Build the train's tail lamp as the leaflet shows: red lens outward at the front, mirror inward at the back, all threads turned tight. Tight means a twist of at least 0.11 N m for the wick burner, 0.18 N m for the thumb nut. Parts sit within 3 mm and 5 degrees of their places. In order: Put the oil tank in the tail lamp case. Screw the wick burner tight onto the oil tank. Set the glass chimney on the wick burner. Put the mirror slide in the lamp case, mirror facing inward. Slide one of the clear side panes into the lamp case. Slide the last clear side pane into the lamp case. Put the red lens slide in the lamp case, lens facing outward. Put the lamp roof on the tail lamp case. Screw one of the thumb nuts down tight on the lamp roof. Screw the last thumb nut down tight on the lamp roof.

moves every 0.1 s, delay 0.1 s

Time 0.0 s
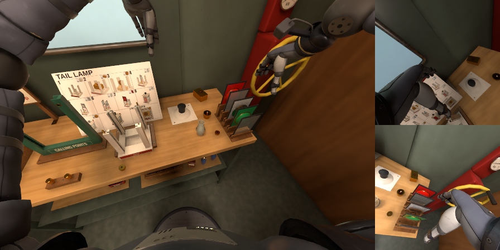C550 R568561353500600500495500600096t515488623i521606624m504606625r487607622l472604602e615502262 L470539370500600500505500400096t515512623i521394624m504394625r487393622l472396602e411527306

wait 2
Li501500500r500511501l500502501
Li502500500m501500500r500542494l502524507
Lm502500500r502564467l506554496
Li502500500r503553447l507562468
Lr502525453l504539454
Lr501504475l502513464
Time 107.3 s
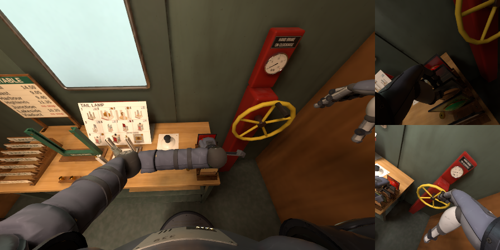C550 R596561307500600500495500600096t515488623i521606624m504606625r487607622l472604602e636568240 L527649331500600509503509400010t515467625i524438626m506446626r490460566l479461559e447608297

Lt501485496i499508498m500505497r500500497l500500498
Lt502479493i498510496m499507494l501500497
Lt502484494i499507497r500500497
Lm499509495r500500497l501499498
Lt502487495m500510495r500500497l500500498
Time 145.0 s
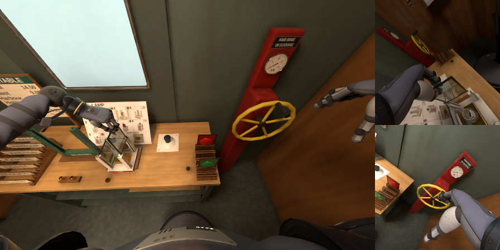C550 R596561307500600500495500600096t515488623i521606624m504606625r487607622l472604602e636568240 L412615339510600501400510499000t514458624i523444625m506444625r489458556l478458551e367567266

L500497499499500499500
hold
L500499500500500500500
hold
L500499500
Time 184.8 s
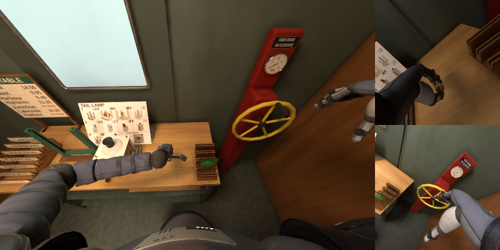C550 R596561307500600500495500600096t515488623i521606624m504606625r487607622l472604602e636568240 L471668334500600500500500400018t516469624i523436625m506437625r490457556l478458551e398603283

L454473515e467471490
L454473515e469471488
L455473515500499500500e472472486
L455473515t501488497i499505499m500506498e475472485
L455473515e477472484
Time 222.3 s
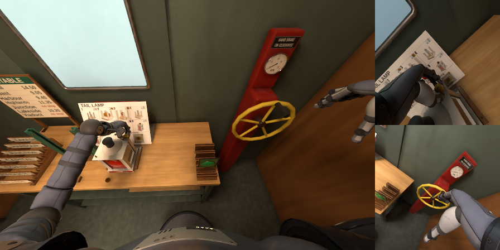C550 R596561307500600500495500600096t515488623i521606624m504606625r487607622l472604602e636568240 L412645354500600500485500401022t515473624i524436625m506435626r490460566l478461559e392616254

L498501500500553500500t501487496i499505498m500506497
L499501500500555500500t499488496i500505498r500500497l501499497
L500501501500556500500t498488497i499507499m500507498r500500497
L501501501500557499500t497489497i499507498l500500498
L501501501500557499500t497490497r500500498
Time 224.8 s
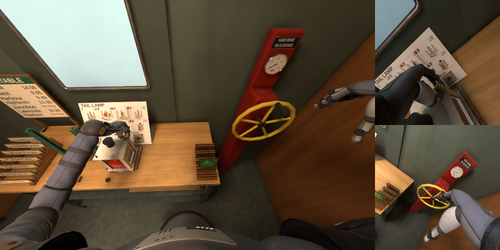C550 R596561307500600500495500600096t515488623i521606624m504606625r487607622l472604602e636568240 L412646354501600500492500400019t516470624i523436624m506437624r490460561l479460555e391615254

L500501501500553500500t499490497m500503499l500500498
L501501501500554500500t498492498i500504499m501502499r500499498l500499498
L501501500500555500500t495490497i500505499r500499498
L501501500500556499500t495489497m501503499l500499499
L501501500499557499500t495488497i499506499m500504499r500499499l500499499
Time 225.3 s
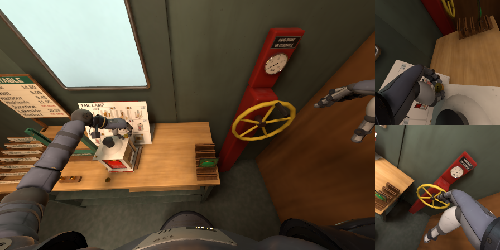C550 R596561307500600500495500600096t515488623i521606624m504606625r487607622l472604602e636568240 L412645354500600499413499451018t519469624i524436625m506436624r490459557l479459552e385604265

L501501502500557500500t496493498i499502499m500503499
L501501502500557500500t498499500i500500499m500501500l500501500
L501500501500544500500t499502500i500498500m500499500r500501501l500501501
L501501501499502500500t498503500i501498500m500498500
L501501500499463501500
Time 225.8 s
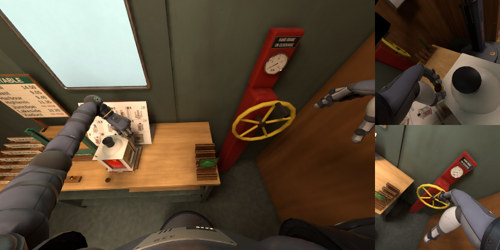C550 R596561307500600500495500600096t515488623i521606624m504606625r487607622l472604602e636568240 L412645354500600500406500535021t521471624i524435625m506435625r490459557l478460552e395594289

L499501498500447501500i500499500
L499501497500444500500
L500501499500443499500t500498500
L500501500501443500500
L500501500501444500500m500504498e501522460
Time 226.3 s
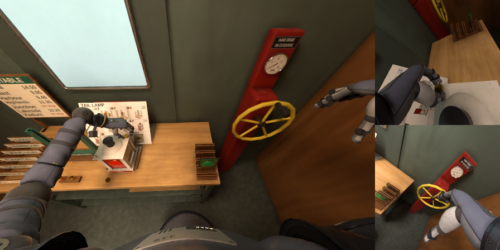C549 R596561307500600500495500600096t515488623i521606624m504606625r487607622l472604602e636568240 L412645354500600499418499443026t518473624i524434625m506430626r490459558l478460552e386603268

L500501499501445500500t498501500i500503500m500501499r500500509l501501508e514528470
L501501499500445500500
L500500500501452500500i500503501m500498501l501501506
L500500501501490500500t500499500i500499500
L500501501500531501500t500493499i499501500m500503500r500500499l500500499e486486505
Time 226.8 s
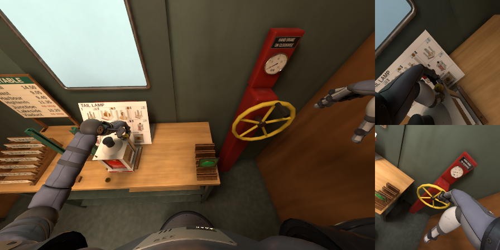C550 R596561307500600500495500600096t515488623i521606624m504606625r487607622l472604602e636568240 L413645354501600500493500400024t515473624i524436625m506432625r491460566l479461560e391615255

L498501500500551501500t501487497i499504498m500506498r500500497l500500497
L498501500500555500500t500486497i499505499m500507498l501500497
L498501501500555499500i500505499r499500497e500484533
L500500502500556499500i499506498r499500497l501499497
L501501502500557499500t495491497i499507498m500505498
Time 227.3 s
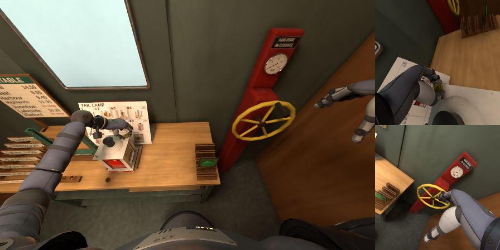C549 R596561307500600500495500600096t515488623i521606624m504606625r487607622l472604602e636568240 L412645354500600499416499445017t520468623i524436625m506435624r490460563l479461557e386606264

L500501502501557499500t495493498i499505499m500504499r500500498l500500498
L500501502501558500500t497497499i500501500m500501500r500500501l500501501
L500500503500553500500t498501500i501498500m500499500l500500502
L500501502499516500500t498502500i501498500m500497500l500500502
L500501501500472500500
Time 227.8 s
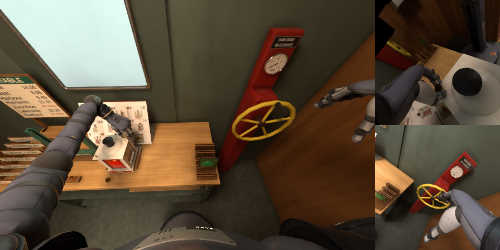C550 R596561307500600500495500600096t515488623i521606624m504606625r487607622l472604602e636568240 L412645354500600499407500536019t524470624i524435625m506435624r490460562l479461556e396595289

L500501499500449500500m500499500
L499501498500444500500l501500500
L500501499500444500500t500498500
L501500500501444500500t500498500
L502500500501444500500
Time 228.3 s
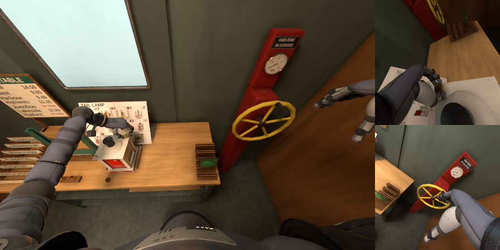C549 R596561307500600500495500600096t515488623i521606624m504606625r487607622l472604602e637568240 L412645354500600498415499447022t520471624i524434625m506434624r490460562l479461556e388604270

L502500500501445499500e509524467
L501500500501446499500t501498499e523530478
L500500500501446500500
L498500501501461501500t502498499
Lt501498500
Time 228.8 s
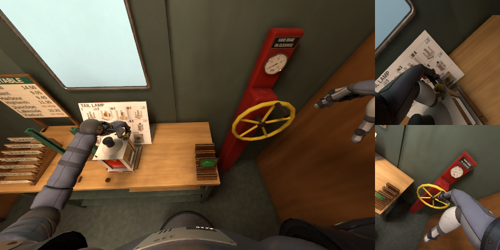C549 R596561307500600500495500600096t515488623i521606624m504606625r487607622l472604602e636568240 L412645354501600500497500400022t520471623i524434625m506434624r490460562l479461556e392616255

L500500501500497501500t501498500
hold
L500500500500500500500
Li500499500m500499500
hold
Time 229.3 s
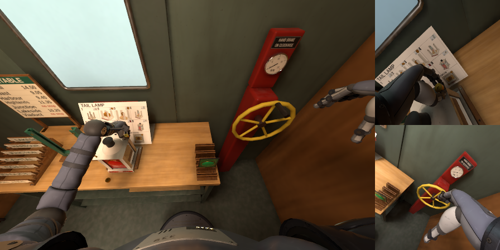C550 R596561307500600500495500600096t515488623i521606624m504606625r487607622l472604602e636568240 L412645354501600500504500400022t521470624i524434625m506434624r490460562l479461556e395618254

L501501501t494501500i500502500m500500501r500500504l500500503
Lt494502501i500505500m500503501
L502500500t494502501r500500503
Li500505500m500505500l500500501
L500501500500501500500t498501500i500505500m500501500
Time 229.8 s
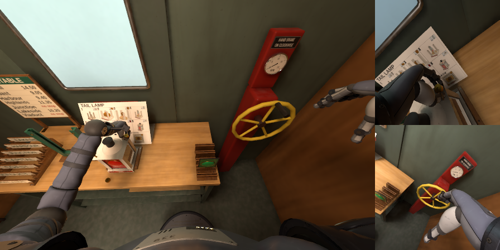C550 R596561307500600500495500600096t515488623i521606624m504606625r487607622l472604602e636568240 L413645354501600500504500400021t516472625i524438625m506435625r490460566l479461559e395618254

L500501500500510500500i500505500
L500501499500520500500t499498500i499501500m500501500
L499501499500526500500t500491498i499502499m500505498r500500499l500500499
L499501499500528500500t500483496i498506498m500509497r500500497l500500497
L498501499500529500500t501478493i498510496m500511495l501500497
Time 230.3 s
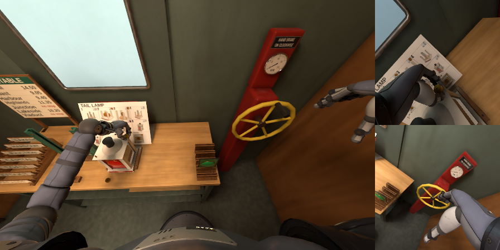C550 R596561307500600500495500600096t515488623i521606624m504606625r487607622l472604602e636568240 L413645354500600500474500403018t517471624i524440626m506436625r490460566l478461559e390614255

L499501499500528500500t499480493r500500497
L499500500500519500500t497480493i498511496m500512495r500500497l501499498
L499500500500508500500t495481494l501499498
Lm500511496r500500497l500500498
Lt493481493r500500497l500500498
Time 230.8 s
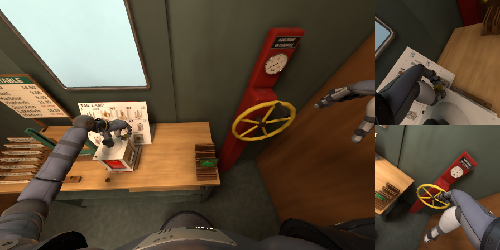C550 R596561307500600500495500600096t515488623i521606624m504606625r487607622l472604602e636568240 L413645353500600500445500417015t521469624i523441625m506438625r490460561l479460555e386609258

Lt495484495i499509497m499509497
Lt497493498i500504499m500504499r500499500
Lt500501500i500499500m500499500r500500502l501500501
Lt500502500i499498500m501498500
L499501500t500503500i499497500m500497500
Lt499504500i500496500m500496500
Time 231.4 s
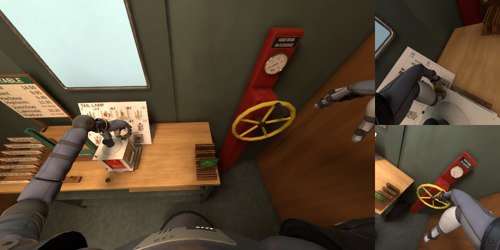C550 R596561307500600500495500600096t515488623i521606624m504606625r487607622l472604602e636568240 L413645353500600500445500417019t521471624i523438626m506436625r490460561l479460554e386609258

Lt497507500i500492500m500494500r500500502l500500502
Lt494507500i500492500m500493500
Lt493506500i500495500m500494500r500499503
Lt493504500m500499500r500500502l500500502
L500500500500499500500t495503500m500502500r500500502
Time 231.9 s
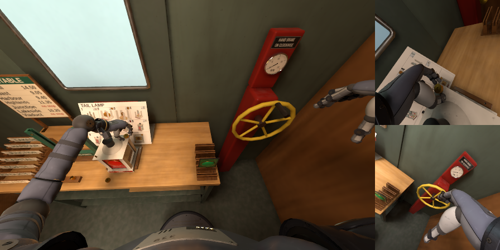C550 R596561307500600500495500600096t515488623i521606624m504606625r487607622l472604602e636568240 L413645354500600500445500417034t516478624i523430626m506428625r490459563l479460556e386609258

L500500500500486500500r500500502l500500502
L500501501500470500500e510514489
L501501500500461500500t501499500
L501500500500459500500l500501501
L501500501501471500500t503498501
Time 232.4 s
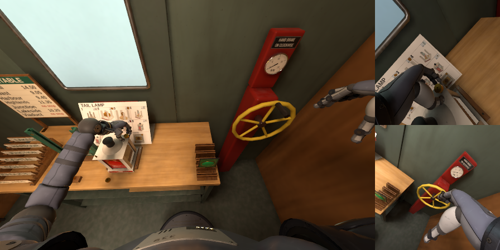C550 R596561307500600500495500600096t515488623i521606624m504606625r487607622l472604602e636568240 L413645354500600499485499401034t511479624i523430626m506430625r490459566l479460559e390614255

L500500501501487500500t503498501
Lt502498500
Lt502497500
Lt502495500i500503500m500502500
Lt501492498i500504499m500503499
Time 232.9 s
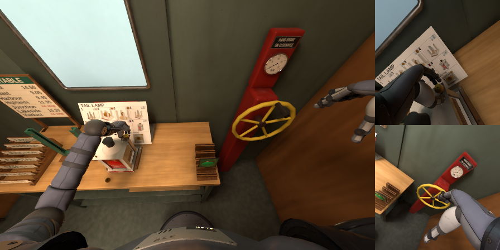C550 R596561307500600500495500600096t515488623i521606624m504606625r487607622l472604602e636568240 L413645354501600500504500400032t515477625i523430626m506430625r490459566l479461559e394617254

Lt502480495i499510498m500509497r500500498l500499498
Lt503470489i498515496m499514495r500500497l501500497
Lt502476492i499511497m499511496l501499497
L500500501t503471488i499512496m499513495r500500497l501499498
Lt503469486i499513495m500515494r500500497l501500498
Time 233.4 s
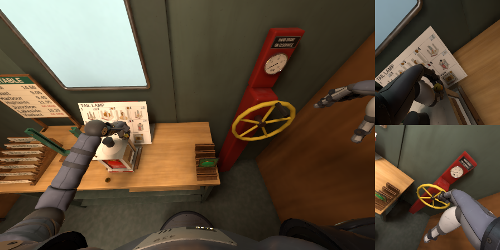C550 R596561307500600500495500600096t515488623i521606624m504606625r487607622l472604602e636568240 L413646354501600500504500400017t516468623i523438624m505435624r490459563l479460557e394617254

Lt503467485i498515495m500517493l500500498
L499500501500501500500r499500497l500500498
L499500501500505500500l500500498
L499500501500510500500r500499497l500499498
L499500501500513500500
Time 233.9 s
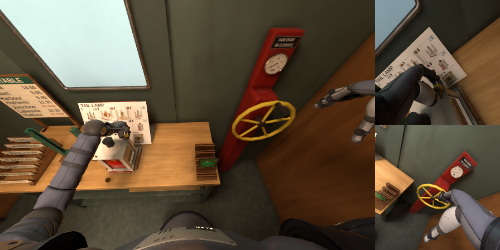C550 R596561307500600500495500600096t515488623i521606624m504606625r487607622l472604602e636568240 L413646354500600500499500400015t517468623i524439624m506436624r490460559l479460554e393617254

L499500501500514500500
L500500501500514500500r500499498l500499498
L500500500500514500500
L500500500500514500500t499467485r499499499
L500500500500513499500
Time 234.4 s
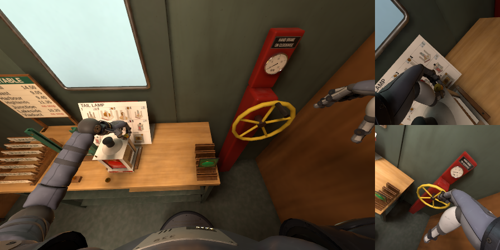C550 R596561307500600500495500600096t515488623i521606624m504606625r487607622l472604602e636568240 L413645353500600499474500404015t519468623i524439624m506437624r490458556l478458551e389613255

L500500500500512499500
L500500500500511500500
L500500501500508500500
hold
hold
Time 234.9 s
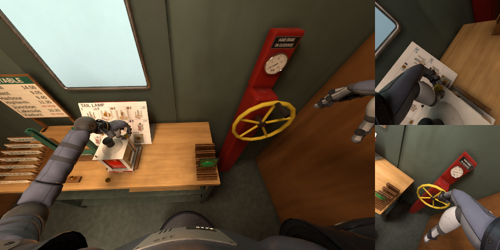C550 R596561307500600500495500600096t515488623i521606624m504606625r487607622l472604602e636568240 L413645353501600499456500410015t519468623i524439624m505437624r490458556l478458551e387610256

L500500501501503500500t497467484r500499499
L500500501501507500500
L500500501500508500500
L500500501500508500500
L500500501500509500500
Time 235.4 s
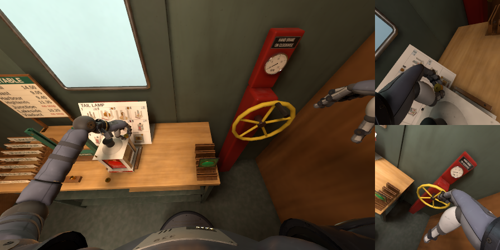C550 R596561307500600500495500600096t515488623i521606624m504606625r487607622l472604602e636568240 L413645353501600500449500414015t518468623i524439624m505437624r490457556l478458551e386609257

L500500501500509500500
L500500501500509500500
L500500501500508500500t496467484
L501500501500505500500
hold
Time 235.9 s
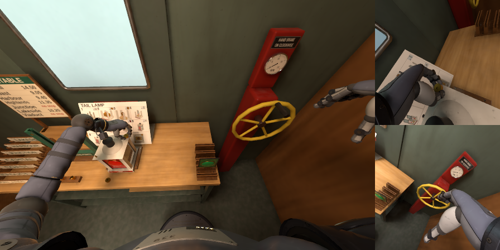C550 R596561307500600500495500600096t515488623i521606624m504606625r487607622l472604602e636568240 L413645353501600500437500423015t519468623i524439624m505437624r490457556l478458551e385608259

hold
L500500501500504500500t495467484
L500500501500507500500
L500500501500508500500
L500500501500508500500
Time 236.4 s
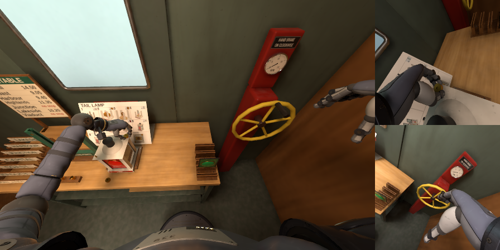C550 R596561307500600500495500600096t515488623i521606624m504606625r487607622l472604602e636568240 L412645353500600500432500427015t518468623i524439625m505437624r490457556l478458551e385607260

L500500501500508500500t494467484
L500500501500508500500
L500500501500508500500
L501500501500508500500
Lt493467484
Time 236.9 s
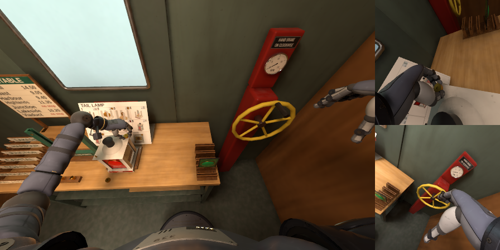C550 R596561307500600500495500600096t515488623i521606624m504606625r487607622l472604602e636568240 L412645353500600500422500437016t518468623i524438625m505437624r490457556l478458551e386606263

hold
L501500501500501500500
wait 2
Lt498475490i498512495m500512495
L502500501t498491498i499504499m500504499
Lt500501500i500499500m500499500
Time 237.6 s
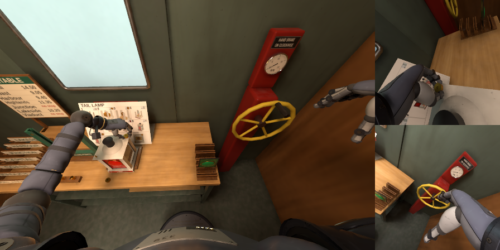C550 R596561307500600500495500600096t515488623i521606624m504606625r487607622l472604602e636568240 L412645353500600500421500439016t516468623i524437625m505437624r490457556l478458551e386606264

Lt500502500i500498500m500498500
Lt500502499i500497500m500496500
Lt500502499i500495500m500495500
Lt499504500m501495501r500502504l500501504
Lt499505501m501498501r500501503l500501503
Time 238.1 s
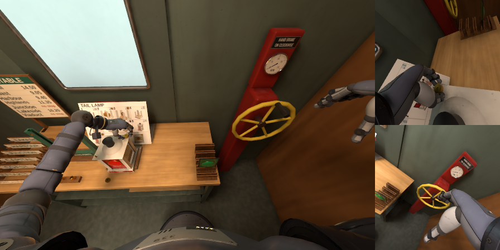C550 R596561307500600500495500600096t515488623i521606624m504606625r487607622l472604602e636568240 L413645353500600500420500439026t516473623i524433625m505432624r490457556l478458551e386606264

L500500500500498500500r500502507l501502506
L500500500500487500500t499504501i500499500r500501504l500501503
L499501500500475500500
L500501499500469500500m500499500r500500502l500500502
L501501499500468500500r500500502
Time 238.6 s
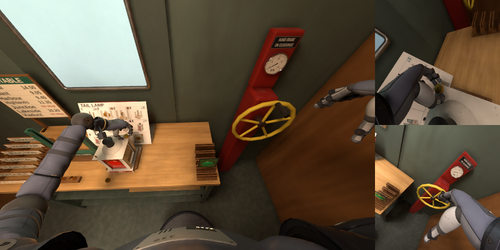C550 R596561307500600500495500600096t515488623i521606624m504606625r487607622l472604602e636568240 L413645354500600500438500422032t514478624i524431625m506431625r490460562l478460556e385607260

L500501500500468500500t501500500r500500502e508513487
L500501501500468500500r500500502l501500502
L501501501500468500500t501499500r500500502
L501501500500470500500
L500501500500480500500t501498500
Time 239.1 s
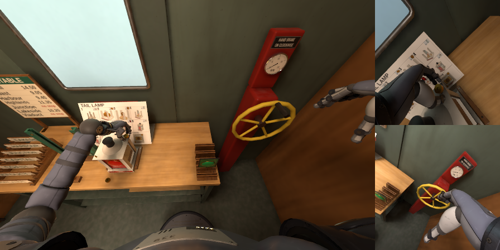C550 R596561307500600500495500600096t515488623i521606624m504606625r487607622l472604602e636568240 L413645354501600500492500400033t514478624i524430625m506430625r490460566l479461559e390614254

Lt502498500
hold
hold
Lt501496499m500501499
Lt501484496i499506499m500507498r500500498l500500499
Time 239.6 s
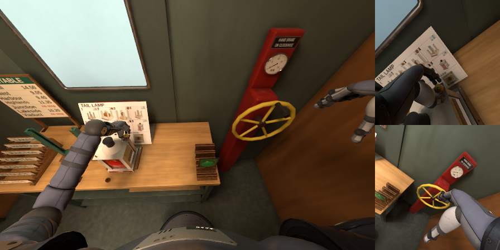C550 R596561307500600500495500600096t515488623i521606624m504606625r487607622l472604602e636568240 L413645354501600500504500400032t515477624i524430625m506430625r490460566l479460559e393616255

L501501500t502472491i499512497m500513495r500500497l500500497
Lt503466486i498517495m500516494
Lt503473489i499510497m500512496r500500497
Lt502480494i499506499m499510497r500500497l501499498
Lt503472489i498510497m499515495l501499498
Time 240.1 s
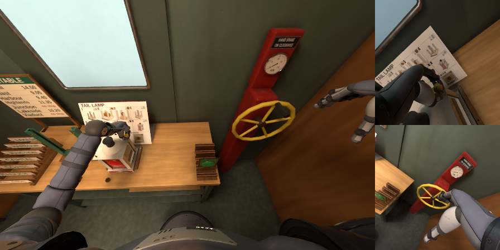C549 R596561307500600500495500600096t515488623i521606624m504606625r487607622l472604602e636568240 L413646354501600500504500400017t516468623i523437624m506435624r490460562l479460557e393616255

Lt503470486i498512496m499516493r500500497l501499498
Lt504467485i498514495m500518493l500500498
Lr500499497l500500498
L499500501500503500500t504467485l500500498
L499500501500509500500m499518492r500499498l500499498
L500500501500513500500
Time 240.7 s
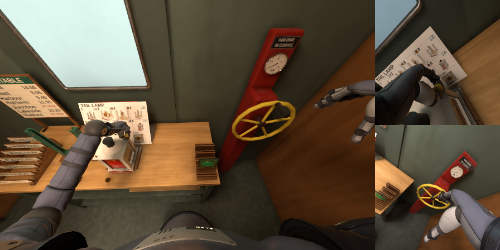C550 R596561307500600500495500600096t515488623i521606624m504606625r487607622l472604602e636568240 L413646354501600500502500400016t516468623i523438624m507436624r490459558l479459553e392616254

L500500501500514500500t502466484r500499499
L500500500500514500500
L501500500500514500500
L501500500500513500500t499467484r499499499l500500499
L501500500500513499500
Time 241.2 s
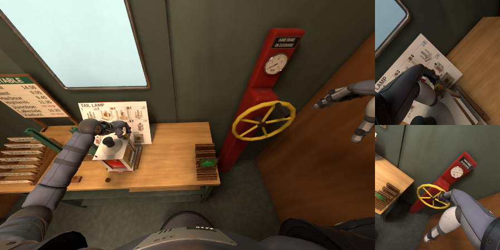C550 R596561307500600500495500600096t515488623i521606624m504606625r487607622l472604602e636568240 L413646354500600500477500403015t520468623i523438624m507437624r490458557l478459552e388612255

L501500500500512499500t496467485
L501500500500512500500
L501500500500510500500
Lt493468485
hold
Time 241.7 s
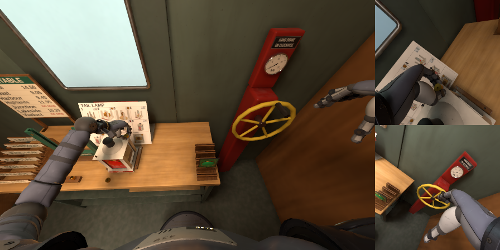C550 R596561307500600500495500600096t515488623i521606624m504606625r487607622l472604602e636568240 L413646354500600500457500409014t523467623i523438624m506437624r490457556l478459551e386609256

hold
L501500500500504500500t491468485
L501500500500507500500
L498500501500508501500t492469485i499509497
L496500502501508500500i500506499m499518492
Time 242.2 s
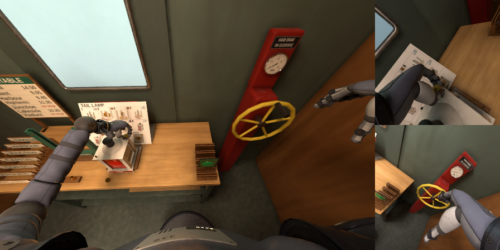C549 R596561307500600500495500600096t515488623i521606624m504606625r487607622l472604602e636568240 L413646353501600499452500412011t520466623i522443623m507436624r490457556l478459551e385609257

L496500502501508500500
L496499502500508500500
L495499503500508501500t494471486i498509496m498520491
L495500504500507501500
L495499504500504500500t493474487
